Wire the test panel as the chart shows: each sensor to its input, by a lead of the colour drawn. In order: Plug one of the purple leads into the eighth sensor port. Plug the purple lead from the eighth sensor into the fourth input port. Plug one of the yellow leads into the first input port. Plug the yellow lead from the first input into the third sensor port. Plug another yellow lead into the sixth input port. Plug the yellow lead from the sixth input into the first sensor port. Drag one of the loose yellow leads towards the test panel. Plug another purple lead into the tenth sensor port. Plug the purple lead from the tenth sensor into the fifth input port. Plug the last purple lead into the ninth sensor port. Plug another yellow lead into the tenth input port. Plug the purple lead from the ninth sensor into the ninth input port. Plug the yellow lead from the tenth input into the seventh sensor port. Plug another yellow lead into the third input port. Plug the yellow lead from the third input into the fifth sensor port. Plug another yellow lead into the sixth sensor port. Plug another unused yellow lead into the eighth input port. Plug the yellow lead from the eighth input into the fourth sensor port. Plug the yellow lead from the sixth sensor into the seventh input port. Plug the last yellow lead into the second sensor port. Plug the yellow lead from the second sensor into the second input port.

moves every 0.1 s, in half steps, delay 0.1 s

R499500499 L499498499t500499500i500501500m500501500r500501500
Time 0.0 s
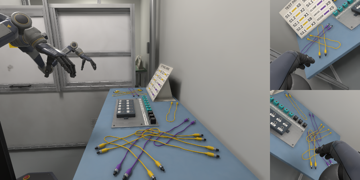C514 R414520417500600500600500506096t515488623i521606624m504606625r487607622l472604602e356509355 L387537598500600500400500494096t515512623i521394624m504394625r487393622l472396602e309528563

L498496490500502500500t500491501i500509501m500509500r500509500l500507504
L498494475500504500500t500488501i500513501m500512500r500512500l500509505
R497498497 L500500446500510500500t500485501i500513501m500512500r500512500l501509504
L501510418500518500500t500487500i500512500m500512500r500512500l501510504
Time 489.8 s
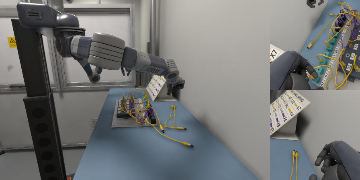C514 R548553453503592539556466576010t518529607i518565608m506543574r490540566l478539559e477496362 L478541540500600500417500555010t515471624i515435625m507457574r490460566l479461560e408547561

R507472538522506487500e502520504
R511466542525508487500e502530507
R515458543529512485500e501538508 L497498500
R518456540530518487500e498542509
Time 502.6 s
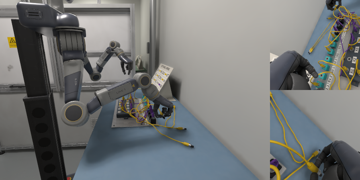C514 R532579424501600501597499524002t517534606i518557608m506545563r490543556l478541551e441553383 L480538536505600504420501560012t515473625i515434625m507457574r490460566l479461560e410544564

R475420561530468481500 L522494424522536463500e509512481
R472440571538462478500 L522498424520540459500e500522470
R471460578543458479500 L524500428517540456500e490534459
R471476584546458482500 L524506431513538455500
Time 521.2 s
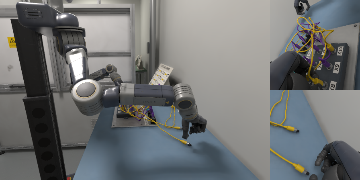C514 R553584391500600500570500572009t517530606i518564608m506543574r490540566l479539559e461531366 L475578491505600496429507570000t514463624i516441625m507455563r490457556l478458551e388563520

L496510502
L497514503
L497516503
L496520502
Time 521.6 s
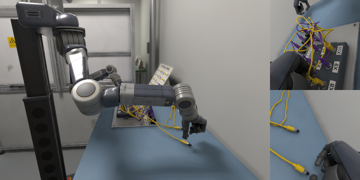C514 R553584391500600500570500572009t517530606i518564608m506543574r490540566l479539559e461531366 L475579491506600496429507570000t514463624i516441625m507455563r490457556l478458551e387563519

L497522503
L499522501
L497518503
L497518503
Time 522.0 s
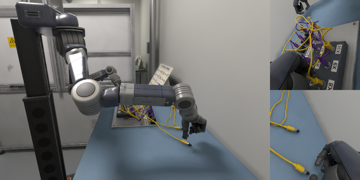C514 R553584391500600500570500572009t517530606i518564608m506543574r490540566l479539559e461531366 L475580491506600496429508570000t514463624i516441625m507455563r490457556l478458551e386563518

hold
hold
hold
hold
hold
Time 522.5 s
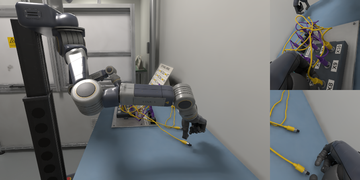C514 R553584391500600500570500572009t517530606i518564608m506543574r490540566l479539559e461531366 L475580491506600495429508570000t514463624i516441625m507455563r490457556l478458551e386563517

R499508513 L497510503t504478491i504523491
R500522521500502500500 L497506503t504480492i504521492
R498534517 L497506500t503486495i502516494m500500502r500501502l500501501
R496540507 L497504500t501498499i498505498m500501506r500502505l501502505
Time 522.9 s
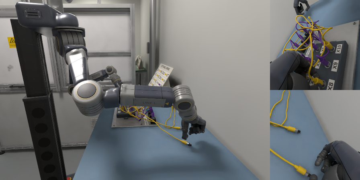C514 R554586394500600500570500571009t517530606i518564608m506543574r490540566l479539559e461532367 L475580491506600496429507570000t515463624i519440626m507455563r490457556l478458551e386563518

R497538500 L497500500t500507501i496497500m500503509r500504507l501503506
R497534500 L497494500t500508501i498496500m499501509r500502507l501502506
R499522501 L496482502t501508501i499496500l500501504
R497514503 L496470502500502500500t500503500i499497500r500500502
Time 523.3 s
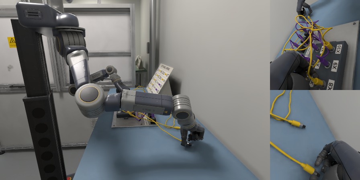C514 R554595394500600500570500571009t517530606i518564608m506543574r490540566l479539559e461535370 L475580491505600496428506570006t515468624i515437626m506458572r490460563l479461557e387563519

R496506502 L497464500i499499500r500500502
R497502500 L497464500i500501500
R499502499 L497470500i500501500
R497504500 L499482501
